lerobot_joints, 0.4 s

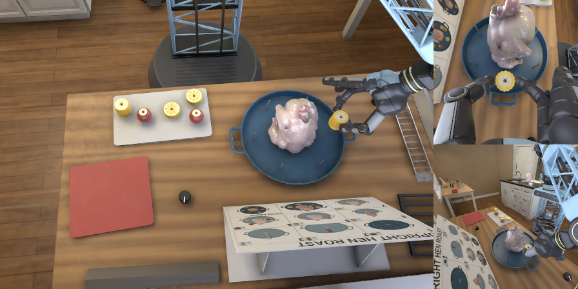R joints -17 60 36 79 125 -86 66, 695 332 114, 2 -57 -82, -100 -4 1, 38, tips 0 -33 176, 30 106 172, 0 28 178, -30 99 175. Torso joints 563. Camera 1119 -74 949, -40 6 -92, 8 100 3
{"j1.pos": -16.7, "j2.pos": 59.8, "j3.pos": 36.3, "j4.pos": 78.6, "j5.pos": 124.6, "j6.pos": -85.5, "j7.pos": 65.7, "grip.pos": 25, "thumb_x.pos": 0.0, "thumb_y.pos": -33.3, "thumb_z.pos": 175.7, "index_x.pos": 30.3, "index_y.pos": 105.6, "index_z.pos": 171.9, "middle_x.pos": 0.0, "middle_y.pos": 28.2, "middle_z.pos": 178.0, "ring_x.pos": -30.3, "ring_y.pos": 99.2, "ring_z.pos": 175.0, "t1.pos": 563.3}

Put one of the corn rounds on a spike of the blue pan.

{"j1.pos": -16.8, "j2.pos": 60.7, "j3.pos": 36.0, "j4.pos": 78.2, "j5.pos": 124.2, "j6.pos": -85.1, "j7.pos": 65.8, "grip.pos": 15, "thumb_x.pos": 0.0, "thumb_y.pos": -26.4, "thumb_z.pos": 174.3, "index_x.pos": 30.3, "index_y.pos": 108.2, "index_z.pos": 170.1, "middle_x.pos": 0.0, "middle_y.pos": 16.7, "middle_z.pos": 174.7, "ring_x.pos": -30.3, "ring_y.pos": 99.0, "ring_z.pos": 175.1, "t1.pos": 563.3}
